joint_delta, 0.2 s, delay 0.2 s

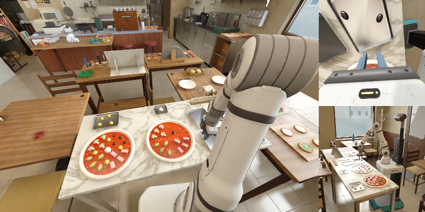R joints 26 16 132 0 31 70, 397 -163 921, 1 0 -100, -99 10 -1, 28. Torso joints 497. Base. Camera 6 143 1535, 74 -7 -67, -9 -100 0

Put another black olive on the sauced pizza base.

R627537477494489643500 B500500500
